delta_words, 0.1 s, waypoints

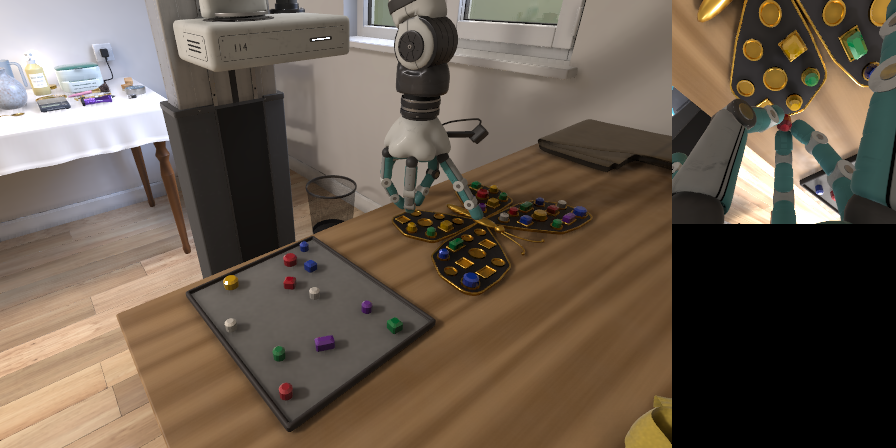R 125 327 616, 0 100 0, -81 -1 -59, 13, tips 0 -14 146, 108 -35 134, 9 12 147, -9 12 147, -108 -35 134. Camera 385, -1 52 86, 100 2 0

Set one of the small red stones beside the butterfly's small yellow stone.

R right 16 down 10 away 35 tipaway 0 close 4t500501500i500499499m499499499r501499499l499499499
